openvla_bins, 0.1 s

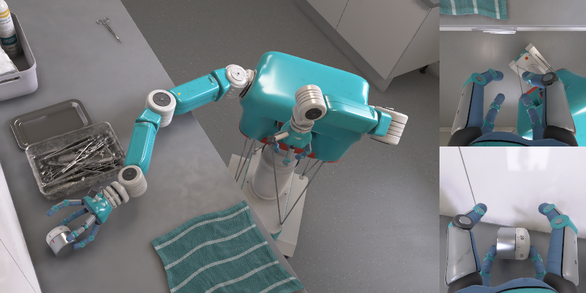R -398 217 1102, -74 57 -37, -50 -10 86, 99, tips 0 -61 124, 61 0 124, 0 51 124, -49 0 125. L 195 18 1223, -13 59 80, -95 -30 6, 46, tips 0 30 123, 30 0 123, 0 -30 123, -30 0 123. Camera 2030, 13 -59 -80

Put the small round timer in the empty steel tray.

128 128 128 128 128 128 170 128 128 128 128 128 128 128 128 128 128 128 128 128 128 128 128 128 128 93 128 128 128 128 128 128 128 128 128 128 128 128
